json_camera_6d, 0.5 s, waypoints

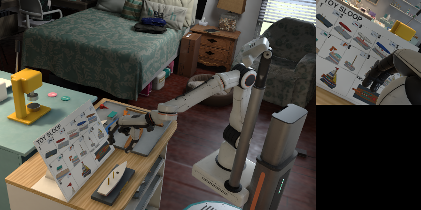R -175 186 1530, -37 84 41, -86 -47 19, 60, tips 21 26 177, 34 107 178, 9 108 178, -14 57 94, -31 56 85. Base. Camera 1070, 9 -87 -48
{"arm": {"position": [-0.175, 0.186, 1.530], "rotation": [-0.356, 0.278, -0.892, -0.858, -0.475, 0.195], "gripper": 0.060, "thumb": [0.021, 0.026, 0.177], "index": [0.034, 0.107, 0.178], "middle": [0.009, 0.108, 0.178], "ring": [-0.014, 0.057, 0.094], "little": [-0.031, 0.056, 0.085]}, "base": [0.000, 0.000, 0.000]}

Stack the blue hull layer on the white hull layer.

{"arm": {"position": [-0.179, 0.080, 1.691], "rotation": [-0.360, 0.348, -0.866, -0.859, -0.486, 0.161], "gripper": 0.060, "thumb": [0.021, 0.026, 0.177], "index": [0.034, 0.107, 0.178], "middle": [0.009, 0.107, 0.178], "ring": [-0.014, 0.057, 0.094], "little": [-0.030, 0.056, 0.085]}, "base": [0.000, 0.000, 0.000]}
